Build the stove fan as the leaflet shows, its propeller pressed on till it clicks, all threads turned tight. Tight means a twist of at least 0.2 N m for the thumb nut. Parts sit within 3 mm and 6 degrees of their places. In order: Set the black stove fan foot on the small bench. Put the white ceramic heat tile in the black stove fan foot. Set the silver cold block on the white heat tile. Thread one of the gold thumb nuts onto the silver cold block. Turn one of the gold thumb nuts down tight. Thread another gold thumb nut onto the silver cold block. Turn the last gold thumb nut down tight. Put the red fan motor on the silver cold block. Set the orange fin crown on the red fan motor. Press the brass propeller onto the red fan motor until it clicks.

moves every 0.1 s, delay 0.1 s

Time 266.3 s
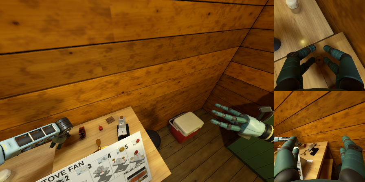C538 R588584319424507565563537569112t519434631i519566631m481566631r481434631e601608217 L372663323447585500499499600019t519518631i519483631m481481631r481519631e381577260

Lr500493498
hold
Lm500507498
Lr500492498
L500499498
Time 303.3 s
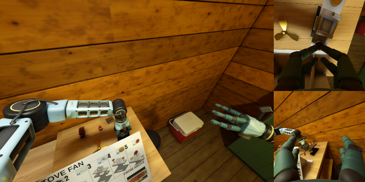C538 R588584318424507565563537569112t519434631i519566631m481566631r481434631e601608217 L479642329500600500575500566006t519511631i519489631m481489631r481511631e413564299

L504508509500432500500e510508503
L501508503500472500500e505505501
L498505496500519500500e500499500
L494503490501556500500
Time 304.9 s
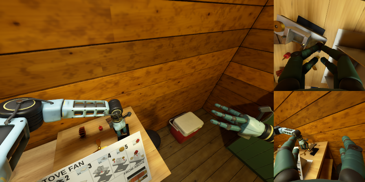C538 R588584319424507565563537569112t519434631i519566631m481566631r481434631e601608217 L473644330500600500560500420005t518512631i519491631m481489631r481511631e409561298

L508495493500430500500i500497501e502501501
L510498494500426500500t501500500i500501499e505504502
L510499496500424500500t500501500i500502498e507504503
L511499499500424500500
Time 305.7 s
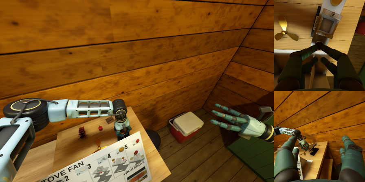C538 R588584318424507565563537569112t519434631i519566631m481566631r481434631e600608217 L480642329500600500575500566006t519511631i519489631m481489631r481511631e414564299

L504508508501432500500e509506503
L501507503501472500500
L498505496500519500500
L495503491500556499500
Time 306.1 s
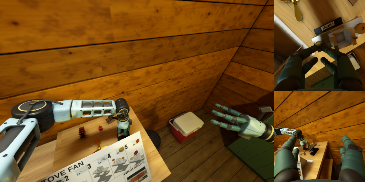C538 R588584318424507565563537569112t519434631i519566631m481566631r481434631e601608217 L481644332500600500524500597006t519511631i519489631m481489631r481511631e416565300

L492503490500572499500
L489503492500576499500
L487503494500577500500
L486503497500577500500
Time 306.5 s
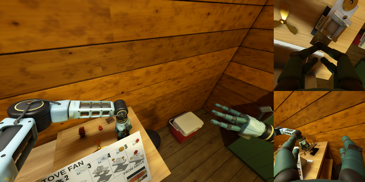C538 R588584319424507565563537569112t519434631i519566631m481566631r481434631e601608218 L478644329500600500590500543006t519511631i519490630m481489631r481511631e413564299

L486503499500577500500i500498502e492494497
L487503501499577500500e494493498
L487502504499577500500e494492498
L488502506499577500500i500497502
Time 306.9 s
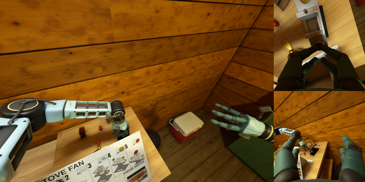C538 R588584319424507565563537569112t519434631i519566631m481566631r481434631e601608218 L475644329499600500595501469005t519511631i519490630m481489631r481511631e410561299

L490502508499574499500
L494502506499553499500
L497502503500530500500t500499500i500495503
L499502500500511500500
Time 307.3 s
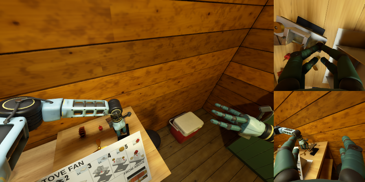C538 R588584319424507565563537569112t519434631i519566631m481566631r481434631e601608218 L472644331500600500549500413005t519512631i519491630m481489631r481511631e410560298

L499502499t500498499i500494503
hold
Li500494502
L500500498500488500500i500493502
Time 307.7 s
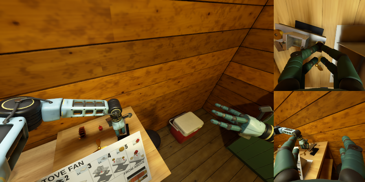C538 R588584319424507565563537569112t519434631i519566631m481566631r481434631e601608218 L472644331500600500545500410005t519511631i519491631m481489631r481511631e409560298

L503496495499465500500
L505494493499443500500
L508495492499430500500i500498501
L509497493500425500500t500501500i500503499e506501503
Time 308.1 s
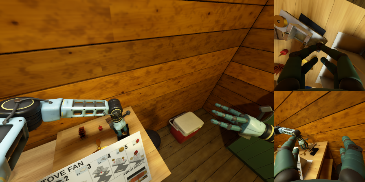C538 R588584318424507565563537569112t519434631i519566631m481566631r481434631e601608217 L474642329500600499583499444009t519510631i519485633m481489631r481511631e409561297

L511498494500424500500
L511499498500424500500
L511499501500425500500i500502499
L510500504500425500500
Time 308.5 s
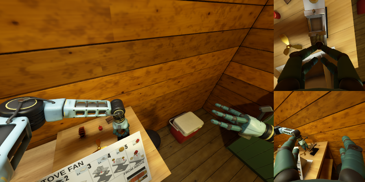C538 R588584318424507565563537569112t519434631i519566631m481566631r481434631e601608217 L478642328500600500596500528007t519511631i519488632m481489631r481511631e412562299

L509500506500424500500
L507503507500424500500
L505506509500424500500e510507503
L502508506500451500500e509505503
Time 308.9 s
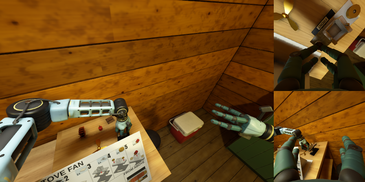C538 R588584318424507565563537569112t519434631i519566631m481566631r481434631e601608217 L481643331500600500540500592007t519511631i519489631m481489631r481511631e414564299

L500506499500497500500
L497504493500540500500
L494504490500565500500
L491503491500574500500
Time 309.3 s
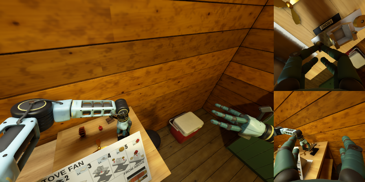C538 R588584319424507565563537569112t519434631i519566631m481566631r481434631e600608218 L480644330500600500555500583006t519512631i519490630m481489631r481511631e415564300

L488503493500577499500
L487503495500578499500i500499502e491493497
L486503497500577499500
L487503500500577499500
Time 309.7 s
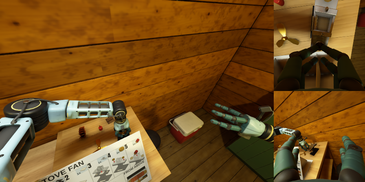C538 R588584319424507565563537569112t519434631i519566631m481566631r481434631e601608218 L477644329500600500600500501005t519512631i519490630m481489631r481511631e412562299

L487503503499577500500i500498502
L488503505499577500500
L490503507499577500500i500497502
L493500505
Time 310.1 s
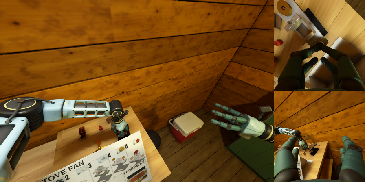C538 R588584319424507565563537569112t519434631i519566631m481566631r481434631e601608218 L473644330500600500573500432005t519512631i519491631m481489631r481511631e410561298

L499496500500505500500t500499501i500496502
L504494495500461500500e501496501
L508494493500436500500t500499500
L509496493500427500500i500500499
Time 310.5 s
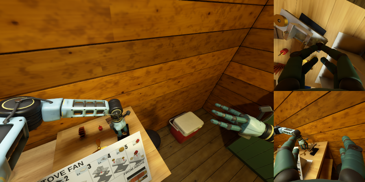C538 R588584318424507565563537569112t519434631i519566631m481566631r481434631e601608217 L474642329500600500583500445008t519511632i519487632m481489631r481511631e410559297

L511498494500425500500i500501499
L511500497500424500500i500502499
L511500501500424500500
L510500504500424500500
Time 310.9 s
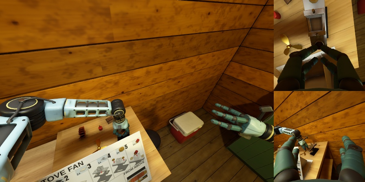C538 R588584318424507565563537569112t519434631i519566631m481566631r481434631e601608217 L478642328500600500596500528006t519511631i519489631m481489631r481511631e412561299

L509500506500425500500e510503504
L507502507500425500500
L505506509501424500500
L502508506501450500500
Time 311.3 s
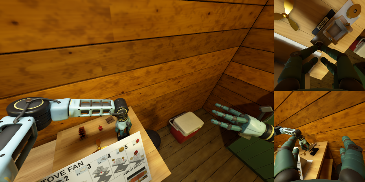C538 R588584318424507565563537569112t519434631i519566631m481566631r481434631e601608217 L481643331500600499540500591006t519511631i519489631m481489631r481511631e415563300

L499507500501497500500
L496504493500541500500
L493504490500566500500t500501500
L491504490499574499500
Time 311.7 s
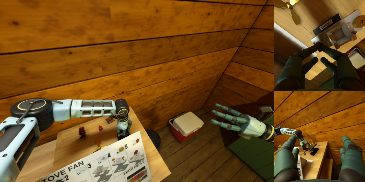C538 R588584319424507565563537569112t519434631i519566631m481566631r481434631e600608218 L480644330499600500564500577006t519511631i519489631m481489631r481511631e415564300

L489504492499576499500
L488503494499577499500e492495497
L487503497500577499500t500501501e492494497
L487503499500577500500i500499501e492493497
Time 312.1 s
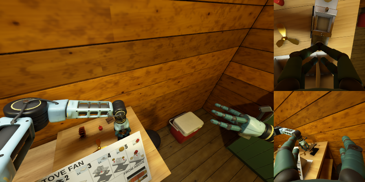C538 R588584319424507565563537569112t519434631i519566631m481566631r481434631e601608218 L477644329500600500599500512005t519511631i519489631m481489631r481511631e412562299

L486503502500577500500e493495497
L487503504499577500500e495495498
L488503505499578500500
L490503504499564501500t499501501i500498501
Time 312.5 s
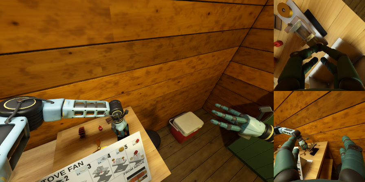C538 R588584319424507565563537569112t519434631i519566631m481566631r481434631e600608217 L473644330501600500565500424004t519510631i519490631m481489631r481511631e410560298

L493503503500541501500
Lt499502501
hold
L497503499t499502501i500497501
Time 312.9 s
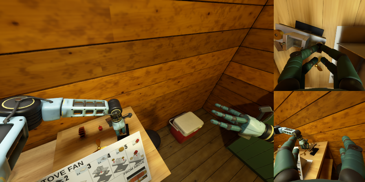C538 R588584319424507565563537569112t519434631i519566631m481566631r481434631e600608217 L472644331500600501545500411004t519510631i519490631m481489631r481511631e409559298

hold
L498502498499497500500
L500498496499477500500t499503501
L502495493499454500500
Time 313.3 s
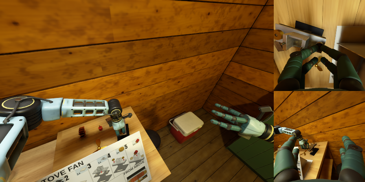C538 R588584319424507565563537569112t519434631i519566631m481566631r481434631e600608217 L472644331500600500551500414005t518511631i519489631m481489631r481511631e409560298

L506494492499435501500i500497501
L509495492500427501500t500499500i500499500
L511497493500425500500i500501500e506500503
L511499496500425500500t501498499i500502499
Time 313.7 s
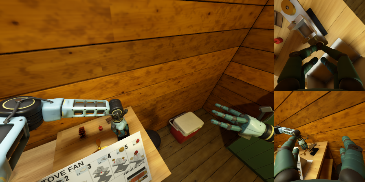C538 R588584318424507565563537569112t519434631i519566631m481566631r481434631e601608217 L476642328500600500599500485008t518512632i519488632m481489631r481511631e410560298

L511499500500425500500
L510500502500424500500
L509500505500424500500
L508501506500424500500
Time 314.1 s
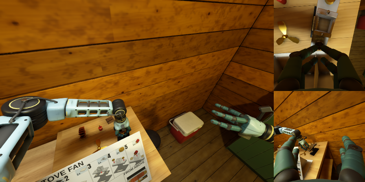C538 R588584318424507565563537569112t519434631i519566631m481566631r481434631e601608217 L479642329500600500582500557006t519511631i519489631m481489631r481511631e413562299

L507504508500424500500
L504508508500432500500e509506503
L501508503501473500500
L498505496501520500500
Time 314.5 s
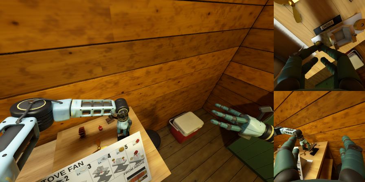C538 R588584318424507565563537569112t519434631i519566631m481566631r481434631e600608217 L481644332500600500522500598005t519510631i519489631m481489631r481511631e416563300

L494503491500556500500
L492503490500571500500t500501501
L489503491499576500500i500499501
L489503492499577499500
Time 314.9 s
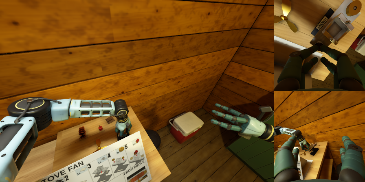C538 R588584319424507565563537569112t519434631i519566631m481566631r481434631e601608217 L479644329500600500579500562004t519511631i519491630m481489631r481511631e414562300

L487502495499577499500
L486502498500577499500t499501500i500497502e492494497
L486502501500577500500e494492498
L486502504500577500500i500495503
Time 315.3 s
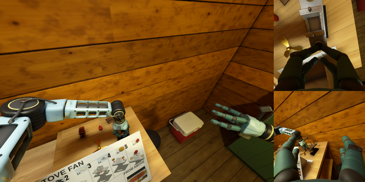C538 R588584319424507565563537569112t519434631i519566631m481566631r481434631e601608218 L475644329500600500595500469004t518512631i519492630m481489631r481511631e411560299

L488502506500577500500
L490501507499569500500i500494503
L496497503500529500500i500493503
L501494498500482500500t500499500i500493503
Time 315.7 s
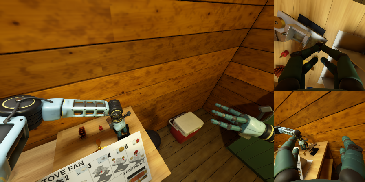C538 R588584319424507565563537569112t519434631i519566631m481566631r481434631e601608218 L473644330500600500558500419005t518512631i519491630m481489631r481511631e410559298

L506494494500446500500i500493503
L508495492500430500500i500498500e504500502
L510497493500426500500i500502499e506500503
L511499496500425500500i500503498
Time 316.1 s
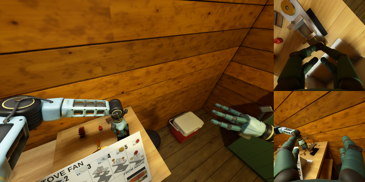C538 R588584318424507565563537569112t519434631i519566631m481566631r481434631e601608217 L475642328500600500597500474009t518511631i519486632m481489631r481511631e410559298

L511500500500424500500
L511500503500424500500i500502499
L510500505500424500500
L508500506500424500500
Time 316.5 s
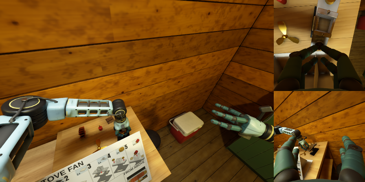C538 R588584318424507565563537569112t519434631i519566631m481566631r481434631e601608217 L479642329500600500575500566006t518511631i519489631m481489631r481511631e413561299

L506504508500424500500e509505503
L504508508500432500500
L501508503501473500500
L498505496501520500500
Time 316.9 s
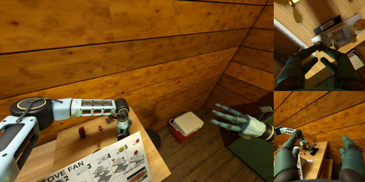C538 R588584318424507565563537569112t519434631i519566631m481566631r481434631e600608217 L481644332500600500524500597005t518510631i519489631m481489631r481511631e416563300

L494504490500556499500t501501500
L492504489500571499500
L490503491499576499500i500499501
L488503492499577500500e492495497
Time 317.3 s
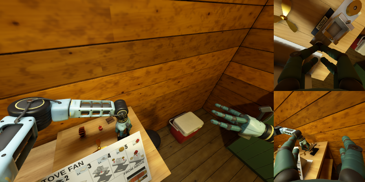C538 R588584319424507565563537569112t519434631i519566631m481566631r481434631e601608217 L479644329500600500579500562004t519511631i519491630m481489631r481511631e414562300

L487503496500577500500i500497502e492494497
L486503499500577500500e492493497
L486502502500577500500i500495503
L486502504499578500500
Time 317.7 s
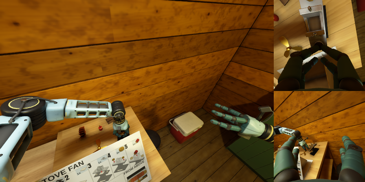C538 R588584319424507565563537569112t519434631i519566631m481566631r481434631e601608218 L476644329500600500598500479003t519511631i519492630m481489631r481511631e411560299

L488502506499577500500i500493503
L490502507499573500500
L493502506500553500500i500491503
L496502504500530500500i500491504
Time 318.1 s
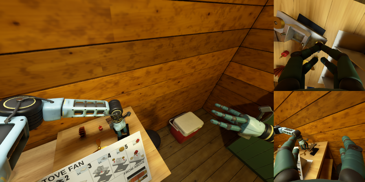C538 R588584319424507565563537569112t519434631i519566631m481566631r481434631e601608218 L473644331500600500553500415003t519511631i519492630m481489631r481511631e410560298

Li500490504
L499502500
Lt499499500i500490504
hold
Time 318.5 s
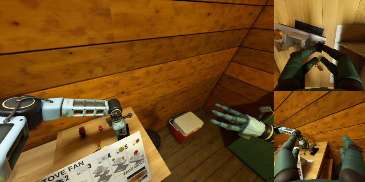C538 R588584319424507565563537569112t519434631i519566631m481566631r481434631e601608218 L472644331500600500544500410006t519512631i519490631m481489631r481511631e410559298

L499500498499489500500i500491503
L501496495499469500500t500499500
L504494493499451500500e501496501
L506495492500440500500i500497501
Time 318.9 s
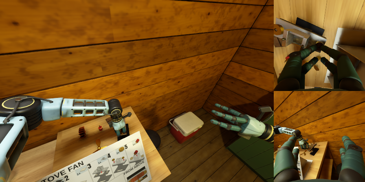C538 R588584318424507565563537569112t519434631i519566631m481566631r481434631e601608217 L473643330500600499567500426012t518511631i519483633m481489631r481511631e409559298

L508496493500436500500i500504498
L509498494500435500500i500506498
L509499496500435500500i500506498
L509500499500435500500
